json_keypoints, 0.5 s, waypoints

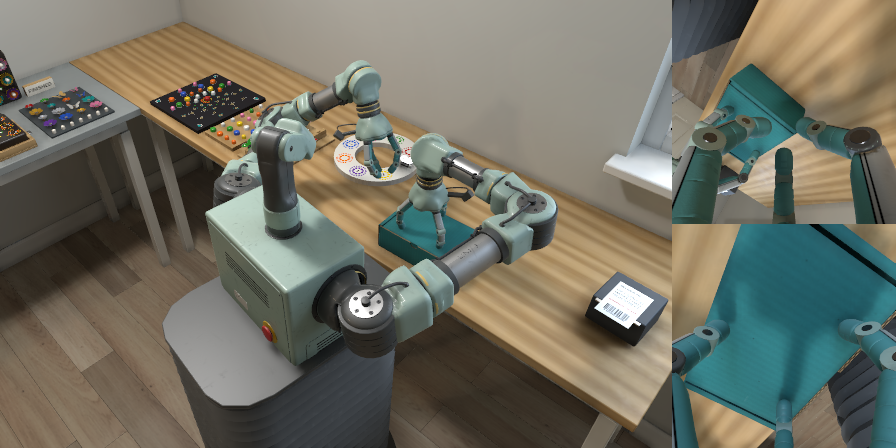R 450 20 91, 10 2 -99, -98 -16 -10, 110, tips 0 -63 147, 55 31 147, -55 32 147. L 458 201 163, -2 -37 -93, 20 91 -37, 28, tips 0 22 147, 19 -11 146, -19 -11 146. Base. Camera -368 -667 1032, 46 59 -66, 78 -63 -3
{"right": {"points": [437.9, 18.0, 210.9, 513.7, 30.8, 98.2, 386.3, 9.8, 84.8], "thumb": [0.0, -62.8, 146.9], "index": [54.8, 30.8, 146.6], "middle": [-54.5, 31.7, 146.7]}, "left": {"points": [460.9, 245.6, 274.2, 463.0, 222.6, 154.1, 453.6, 179.3, 171.6], "thumb": [0.0, 21.6, 146.6], "index": [19.0, -10.9, 146.2], "middle": [-18.9, -11.0, 146.3]}, "base": [0.0, 0.0, 0.000]}

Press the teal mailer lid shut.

{"right": {"points": [438.6, 18.0, 205.6, 513.7, 30.9, 92.4, 386.0, 9.8, 80.0], "thumb": [0.0, -62.2, 147.2], "index": [54.7, 32.7, 147.5], "middle": [-54.4, 31.0, 146.7]}, "left": {"points": [422.6, 251.0, 269.1, 422.7, 221.7, 150.3, 422.9, 178.2, 170.7], "thumb": [0.0, 21.8, 146.6], "index": [19.2, -11.5, 146.5], "middle": [-19.3, -11.4, 146.6]}, "base": [0.2, -0.4, 0.000]}
